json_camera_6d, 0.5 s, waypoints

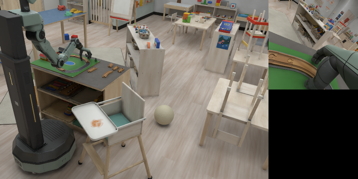R -551 -349 2604, -7 85 52, 75 -30 60, 70, tips 19 11 149, 30 100 150, 8 100 150, -13 49 80. Base. Camera 1095, 7 -86 -51
{"arm": {"position": [-0.551, -0.349, 2.604], "rotation": [-0.663, -0.430, 0.613, 0.745, -0.300, 0.595], "gripper": 0.070, "thumb": [0.019, 0.011, 0.149], "index": [0.030, 0.100, 0.150], "middle": [0.008, 0.100, 0.150], "ring": [-0.013, 0.049, 0.080]}, "base": [0.000, 0.000, 0.000]}

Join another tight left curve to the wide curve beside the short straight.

{"arm": {"position": [-0.394, -0.388, 2.581], "rotation": [-0.301, -0.509, 0.806, 0.951, -0.099, 0.293], "gripper": 0.069, "thumb": [0.019, 0.011, 0.149], "index": [0.030, 0.100, 0.150], "middle": [0.008, 0.100, 0.150], "ring": [-0.013, 0.049, 0.080]}, "base": [0.000, 0.000, 0.000]}
